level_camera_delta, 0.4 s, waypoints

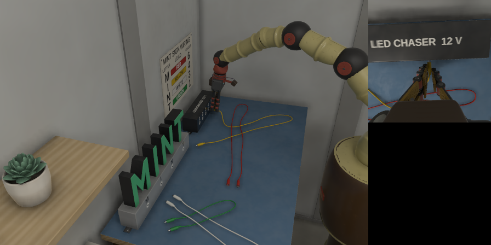R 129 854 1531, -10 99 4, 35 -1 94, 10. Base. Camera 909, -2 52 85, 100 4 0

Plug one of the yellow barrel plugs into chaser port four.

R490498504500500501490 B500500500
